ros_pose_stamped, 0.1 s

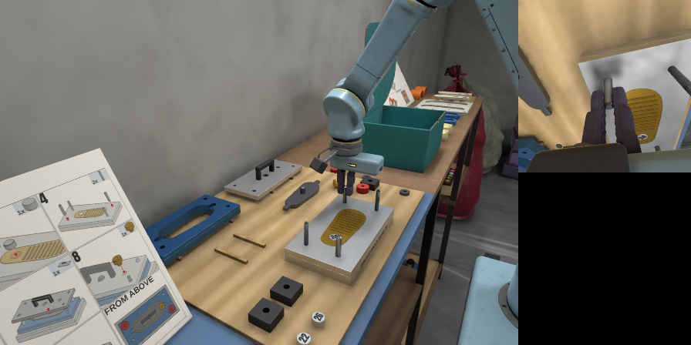R 456 -108 75, 0 0 -100, -100 1 0, 9. Camera 194 570 432, 54 -74 -40, -82 -57 -5
pose: {position: {x: 0.4562, y: -0.1081, z: 0.0750}, orientation: {x: 0.704, y: -0.710, z: -0.002, w: 0.001}}
gripper: {position: 0.0086}

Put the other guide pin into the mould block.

pose: {position: {x: 0.4564, y: -0.1081, z: 0.0740}, orientation: {x: 0.704, y: -0.710, z: -0.002, w: 0.001}}
gripper: {position: 0.0207}
